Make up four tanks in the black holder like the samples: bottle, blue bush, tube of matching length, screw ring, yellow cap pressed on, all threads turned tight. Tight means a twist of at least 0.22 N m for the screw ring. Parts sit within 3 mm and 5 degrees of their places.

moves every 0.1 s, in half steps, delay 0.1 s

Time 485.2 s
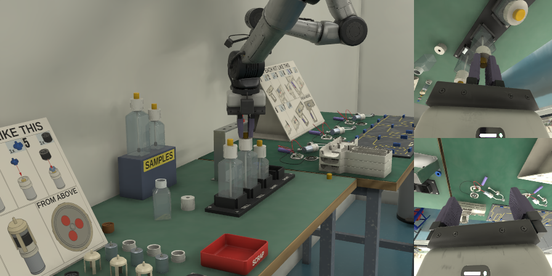C513 R544557737500600500515500599094e624522751 L526582611499600509600501503014e552486547

L500500500500500500540
L500500500500500500539
hold
hold
hold
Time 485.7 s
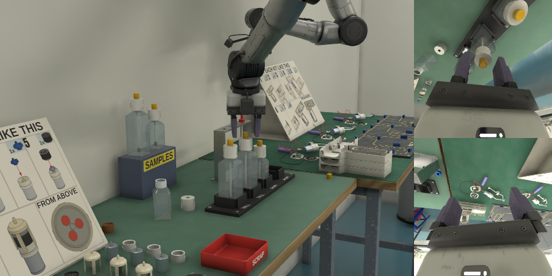C513 R544557737500600500515500599094e624522751 L526582611499600509600501503046e552486547

hold
L495488497
L484462487498498499500
L458456468496494500500
L424476444496492500500
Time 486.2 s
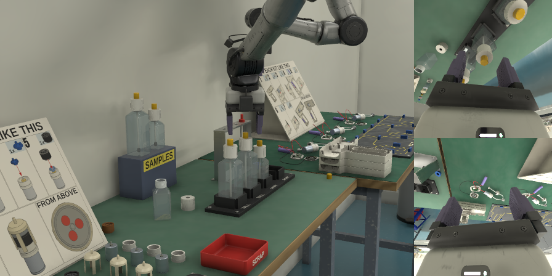C513 R544557737500600500515500599094e624522751 L525579610499600509600500503062e551484546

L399500431496492500500
L389510425496490500500
L389512423496490500500
L389514423496490500500
L391522424496490500500
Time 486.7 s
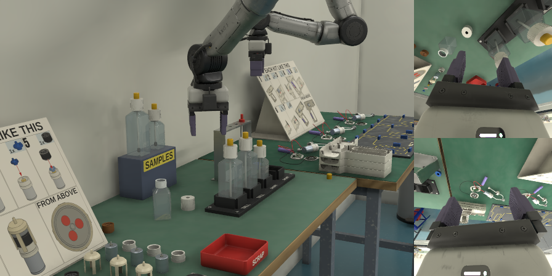C513 R544557737500600500515500599094e624522751 L499578592499600504599500511062e543479545

L396538429494490499500
L414552441494492499500
L447564464496494500500
L476558482
L494532494
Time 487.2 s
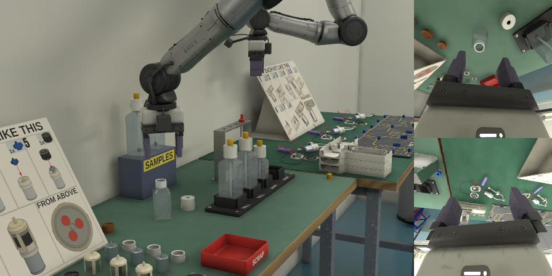C513 R544557737500600500515500599094e624522751 L475589576500600501598500519062e534489555

hold
L501500498
hold
L502516501
L500544500
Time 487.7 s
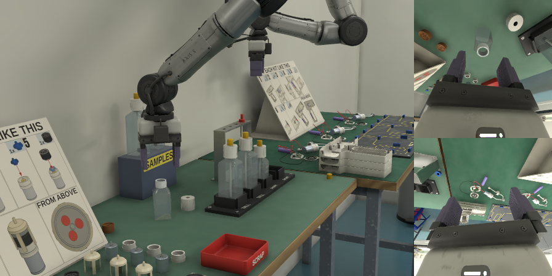C513 R544557737500600500515500599094e624522751 L474593575500600500598500520062e533492557

L502570501
L501582503
L500576500
L500556500
L501534498
